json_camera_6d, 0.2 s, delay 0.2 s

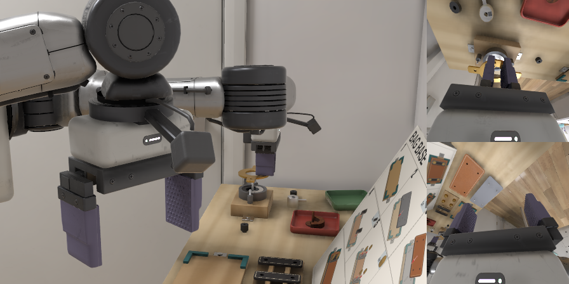R -68 77 518, 0 97 25, -73 17 -66, 94. L 113 56 1275, 0 97 25, -20 25 -95, 16. Base. Camera 473, 0 -97 -25
{"right": {"position": [-0.068, 0.077, 0.518], "rotation": [0.684, 0.185, -0.705, -0.729, 0.174, -0.662], "gripper": 0.094}, "left": {"position": [0.113, 0.056, 1.275], "rotation": [0.980, 0.052, -0.192, -0.199, 0.248, -0.948], "gripper": 0.016}, "base": [0.000, 0.000, 0.000]}

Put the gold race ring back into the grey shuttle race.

{"right": {"position": [-0.068, 0.076, 0.517], "rotation": [0.684, 0.185, -0.706, -0.729, 0.174, -0.662], "gripper": 0.094}, "left": {"position": [0.112, 0.072, 1.281], "rotation": [0.980, 0.051, -0.191, -0.198, 0.250, -0.948], "gripper": 0.000}, "base": [0.000, 0.000, 0.000]}
